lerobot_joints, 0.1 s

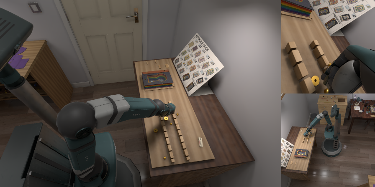R joints -26 6 124 13 0, 485 226 73, 0 0 -100, 90 44 0, 0, tips 21 44 80, 17 48 125, 6 44 75. Torso joints 486. Base. Camera 268 -174 811, 9 63 -77, 99 -17 -2
{"j1.pos": -26.2, "j2.pos": 6.1, "j3.pos": 124.3, "j4.pos": 12.5, "j5.pos": 0.3, "grip.pos": 0, "thumb_x.pos": 20.7, "thumb_y.pos": 44.3, "thumb_z.pos": 80.4, "index_x.pos": 17.2, "index_y.pos": 47.8, "index_z.pos": 124.5, "middle_x.pos": 6.1, "middle_y.pos": 43.7, "middle_z.pos": 74.8, "t1.pos": 485.7, "forward.pos": 0.0, "left.pos": 0.0, "turn_left.pos": 0.0}

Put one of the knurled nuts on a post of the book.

{"j1.pos": -26.2, "j2.pos": 8.2, "j3.pos": 125.4, "j4.pos": 9.2, "j5.pos": 0.3, "grip.pos": 0, "thumb_x.pos": 21.4, "thumb_y.pos": 45.0, "thumb_z.pos": 80.7, "index_x.pos": 16.8, "index_y.pos": 47.6, "index_z.pos": 124.7, "middle_x.pos": 6.0, "middle_y.pos": 43.5, "middle_z.pos": 74.8, "t1.pos": 485.7, "forward.pos": 0.0, "left.pos": 0.0, "turn_left.pos": 0.0}
